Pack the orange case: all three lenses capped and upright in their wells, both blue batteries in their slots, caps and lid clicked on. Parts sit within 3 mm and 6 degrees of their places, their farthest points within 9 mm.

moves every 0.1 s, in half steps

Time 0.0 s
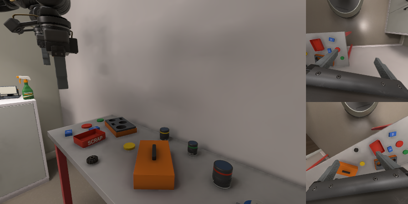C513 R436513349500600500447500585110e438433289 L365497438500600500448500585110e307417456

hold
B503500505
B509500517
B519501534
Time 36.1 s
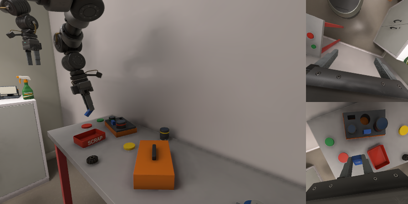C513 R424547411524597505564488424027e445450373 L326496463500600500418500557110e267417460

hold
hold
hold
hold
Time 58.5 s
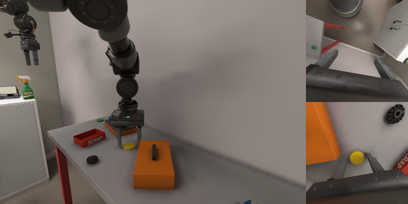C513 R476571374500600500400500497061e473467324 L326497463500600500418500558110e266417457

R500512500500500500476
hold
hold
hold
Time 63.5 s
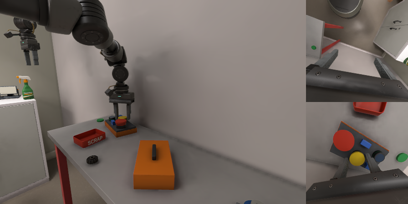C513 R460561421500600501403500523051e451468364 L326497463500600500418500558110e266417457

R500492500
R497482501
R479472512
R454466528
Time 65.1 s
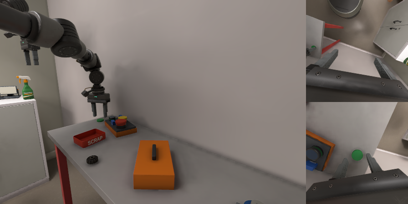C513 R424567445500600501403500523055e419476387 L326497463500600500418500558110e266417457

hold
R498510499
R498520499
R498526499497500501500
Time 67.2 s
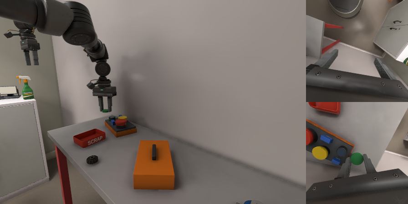C513 R437555434500600500403500523037e438466377 L326497463500600500418500558110e266417457

R557498451
R528508478
R504510495
hold
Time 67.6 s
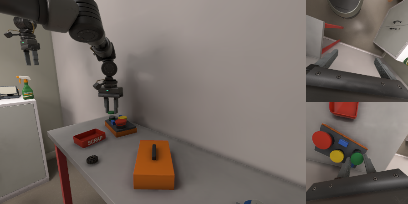C513 R445556427500600499403500523037e445466371 L326497463500600500418500557110e266417457

hold
hold
hold
R502516501
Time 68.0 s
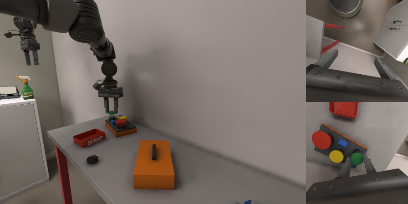C513 R445556427500600499403500523037e445466371 L326497463500600500418500557110e266417457

R502528501503500499500
R502532501
R503526499
R500526500
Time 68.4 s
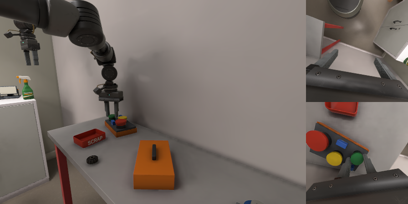C513 R445561428500600501403500523037e445469371 L326497463500600500418500558110e266417457

R500530500
R500540500
R501540498
R501542498
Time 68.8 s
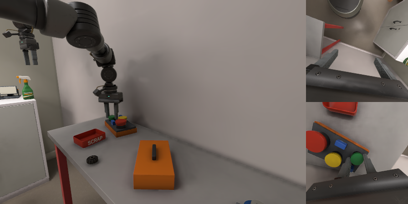C513 R445562428501600501403500523037e444471371 L325497462500600500418500558110e266417457

R501538498
R501514498
R501492498
R501488498
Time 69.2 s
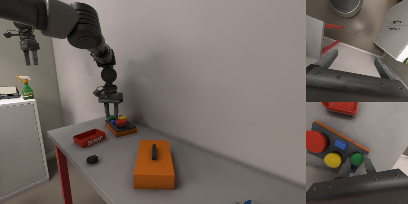C513 R445563428500600501403500523037e445471371 L326497463500600500418500557110e266418457

R501488498
hold
hold
hold
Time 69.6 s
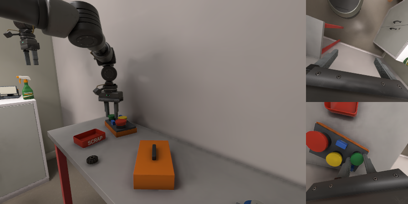C513 R445561428500600501403500523037e445470371 L326497463500600500418500557110e266417457

hold
R500506500
R498510499500500500510
R500508500500500500509
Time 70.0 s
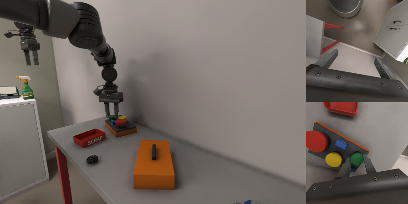C513 R445562428500600501403500523037e445470371 L326497463500600500418500558110e266417457

R500504500
hold
R500500500
R500492500
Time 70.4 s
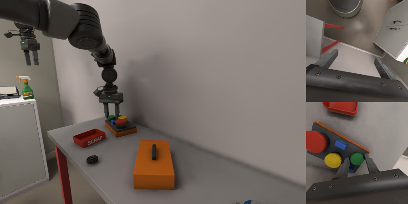C513 R445563428500600501403500523046e444471371 L326497463500600500418500558110e266417457

R501482498
R507464490500498500500e516470490
R516450474500496500484e530458472
R539452439500494500500e561456440
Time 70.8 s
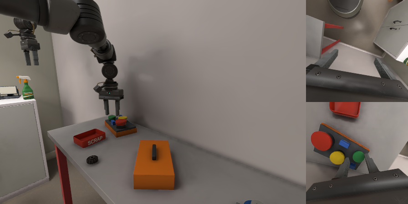C513 R447557426500600501402500522046e447466368 L326497463500600500418500558110e266417457

R563462406500494500500e576452411
R577480384500492500500e579456395
R580490378499492502500
R577498379499490502500
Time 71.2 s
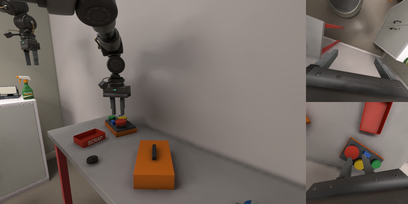C513 R460552406500600501401500517030e462458349 L326497463500600500418500558110e266418457

R578498382500490500500
R579498380498490499500
R579498380498492499500
R579498380500492500500
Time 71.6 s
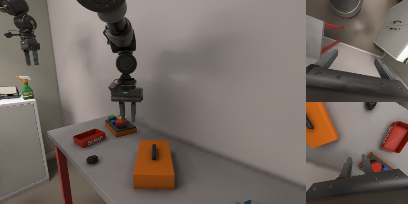C513 R475551382500600501401500510030e472457326 L326497463500600500418500557110e266418457

R579500380500492500500
R579500380500492500500
R577500384498492499500
R568506395498492499500e504500420
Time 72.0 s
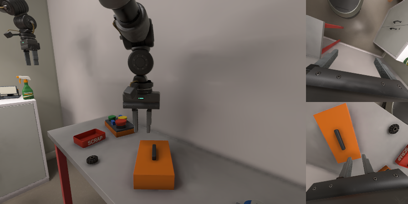C513 R491551359500600501400500505030e475458305 L326497463500600500418500558110e266418457

R556510411498492499500e500500436
R536514446
R515516476500498500500
hold
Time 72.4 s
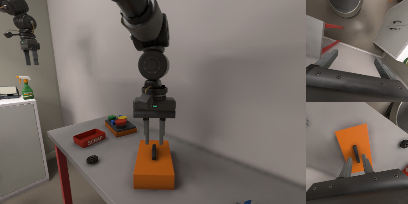C513 R498554347500600501400500501030e475459296 L326497463500600500418500557110e266418457

R500504500
hold
hold
R500512500
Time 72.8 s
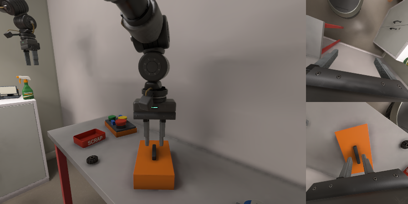C513 R499555346500600501400500501030e475459296 L326497463500600500418500557110e266418457

R502526501
R502534501
R499532502
R499524502500502500500
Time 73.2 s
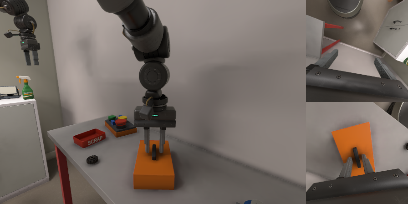C513 R499561347500600500400500501030e475462298 L326497463500600500418500558110e266418457

R500514500500502500478
R500506500
hold
hold
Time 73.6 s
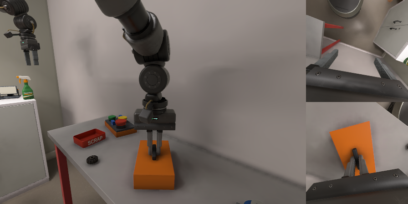C513 R499562347500600500400500502011e476463298 L326497463500600500418500558110e266418457

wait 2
R500498500
R500492500500500500496
R497478501500498500500
R492450512500492500500
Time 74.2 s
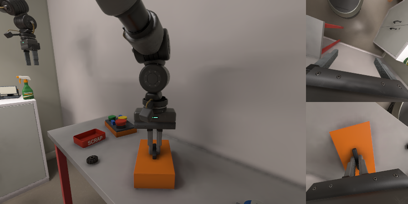C513 R499561347500600501400500502011e475462298 L326497463500600500418500558110e266418457

R483424527498486499500
R463418562500480500500e497456540
R445432591500476500504e495460568
R432456614500474500500e492470595
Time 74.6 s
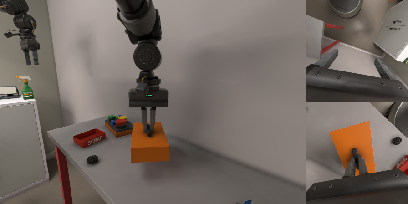C513 R492547357500600500401500489011e475455304 L326497463500600500418500557110e266417457

R429476621500474500500e486480608
R426486624499472502500
R428488623500472500500
R428486623500472500500
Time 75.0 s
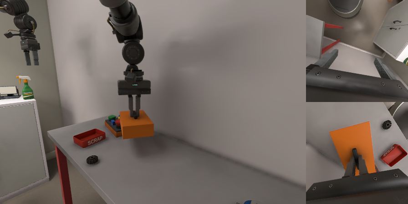C513 R479543381500600500404500471011e471452325 L326497463500600500418500558110e266417457

R426486622500474500500
R426488622502474501500e447490616
R429492621502472501500
R435502613501474498500
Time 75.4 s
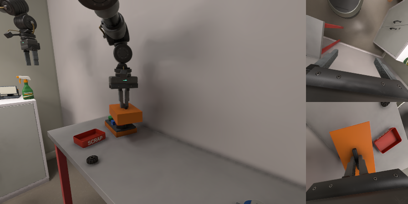C513 R465541405499600500411499454011e462450348 L326497463500600500418500558110e266418457

R442514597501478498500
R464522559501486498500
R485522524502492501500
R499512502
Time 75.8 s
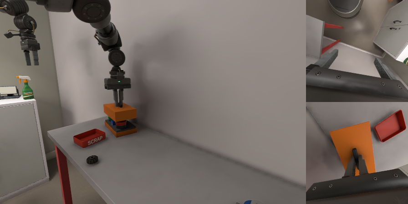C513 R457545419500600500417500445011e453453361 L326497463500600500418500557110e266418457

hold
hold
hold
hold
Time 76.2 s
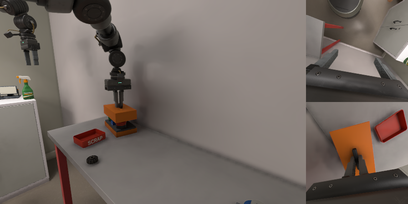C513 R457545418500600500417500444011e453454361 L326497463500600500418500558110e266418457

hold
R500514500
R500530500
R499542502
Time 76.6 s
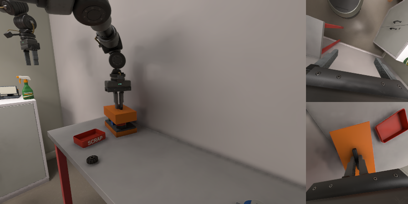C513 R457548418500600500417500444011e453456362 L326497463500600500418500558110e266418457

R500540500
R500532500
R501526498
R500528500
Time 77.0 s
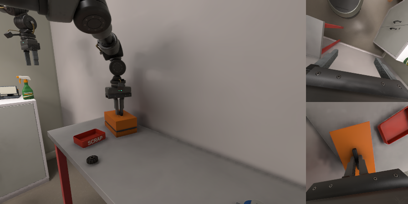C513 R457555419500600500417500444011e453460363 L326497463500600500418500558110e266418457

R499538497
R499552497
R499564497
R506506505499500502500
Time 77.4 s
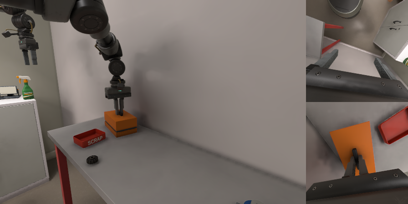C513 R457555419501600501417501445011e452461363 L325497462500600500418500558110e266418457

R506508505499500502500
hold
hold
hold
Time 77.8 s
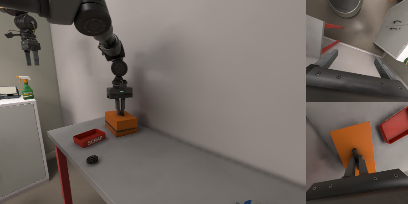C513 R458555419499600500417499445011e452461363 L326497463500600500418500558110e266418457

hold
R501502503500500496500
R501498503
hold
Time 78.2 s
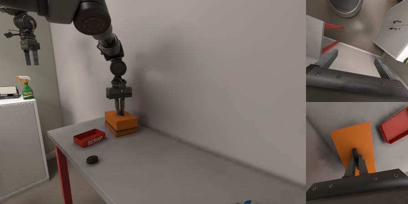C513 R458555419500600501417500445011e453461363 L326497463500600500418500558110e266418457

hold
hold
R502500501501500498500
hold
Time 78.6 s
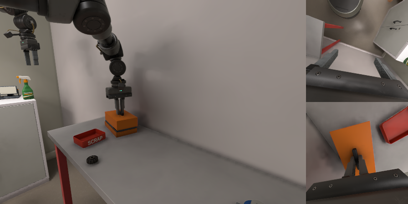C513 R458555420501600501417502444011e453461363 L326497463500600500418500557110e266418457

hold
R500490500
R500482500
R500482500
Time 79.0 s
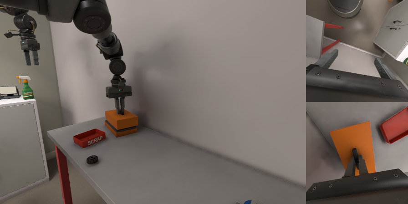C513 R458553420502600501417502445011e453460362 L326497463500600500418500557110e266418457

hold
hold
hold
R495500496
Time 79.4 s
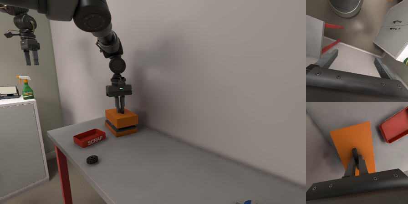C513 R458552420502600501417502445011e453459362 L326497463500600500418500558110e266418457

R490504493502500501500
R492506494
R497508497
R498510499
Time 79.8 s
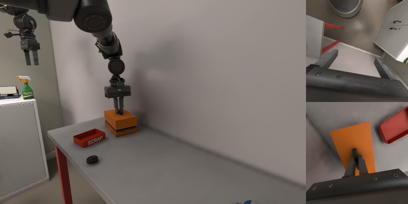C513 R457554419501600502417502445011e454460361 L326497463500600500418500558110e266418457

R500516500
R500524500
R500528500
R500530500
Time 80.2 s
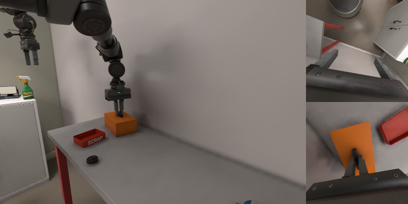C513 R457557419501600502417502445011e454462361 L326497463500600500418500558110e266418457

R500538500
R500548500
R500556500
R500558500
